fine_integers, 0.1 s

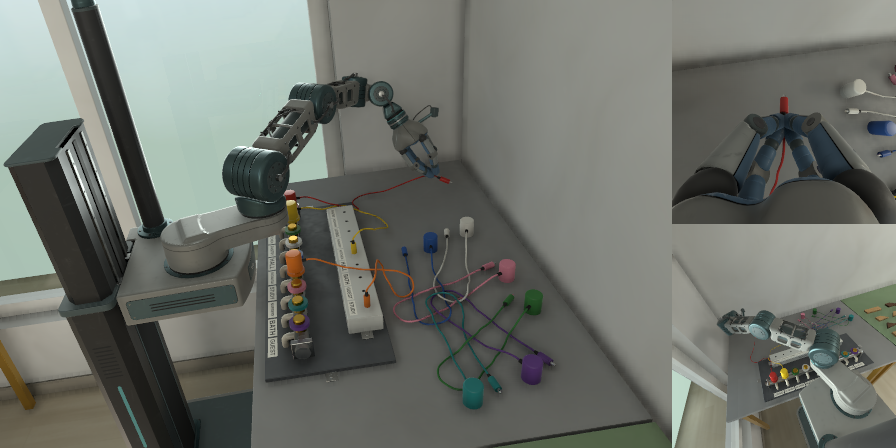R 699 312 91, 46 -32 -83, -80 -56 -23, 2, tips 0 -9 161, 10 0 160, 0 12 161, -11 0 161. Base. Camera 291 -1046 782, 7 85 -52, 98 -14 -10
69946,31195,9114,25691,-14518,9042,182,0,-926,16071,1012,0,16038,0,1156,16074,-1073,0,16064,0,0,0

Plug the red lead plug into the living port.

69431,30988,13116,25911,-14028,8927,0,0,262,15490,-432,0,15299,0,-393,15304,485,0,15292,1,0,-1
